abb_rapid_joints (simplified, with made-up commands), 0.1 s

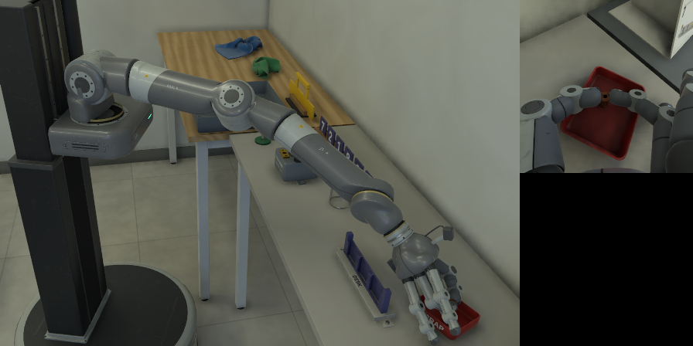R joints 9 88 -48 34 -115 -19 -103, 952 -398 38, 68 -43 -60, -46 -88 11, 8, tips 0 -18 157, 30 108 170, 0 13 160, -30 95 175. Torso joints 745. Base. Camera 590 -1248 829, -6 86 -51, 99 10 4
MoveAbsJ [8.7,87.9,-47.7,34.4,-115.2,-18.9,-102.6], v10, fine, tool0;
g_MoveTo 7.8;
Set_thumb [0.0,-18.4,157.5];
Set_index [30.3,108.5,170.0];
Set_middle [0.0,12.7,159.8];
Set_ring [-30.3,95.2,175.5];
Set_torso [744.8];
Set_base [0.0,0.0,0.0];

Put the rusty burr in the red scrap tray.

MoveAbsJ [8.7,87.8,-47.6,34.5,-115.2,-19.0,-102.6], v10, fine, tool0;
g_MoveTo 6.7;
Set_thumb [0.0,-19.4,157.5];
Set_index [30.3,109.2,169.3];
Set_middle [0.0,13.7,159.8];
Set_ring [-30.3,95.2,174.5];
Set_base [-0.2,0.0,0.0];
